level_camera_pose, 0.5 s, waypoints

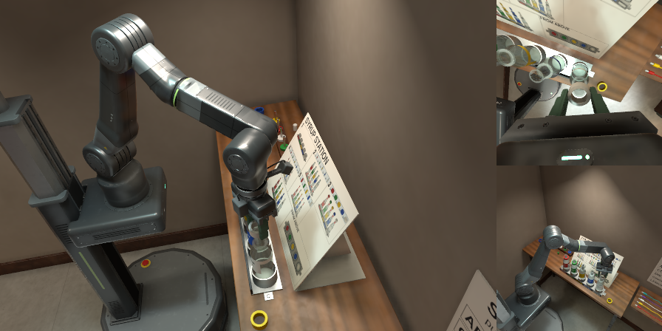R -54 679 570, 0 100 0, 55 0 -84, 40. Base. Camera 892, -7 65 76, 99 11 0
R486670393500600500555500416040 B500500500

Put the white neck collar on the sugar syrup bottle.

R486680393500600500555500416001
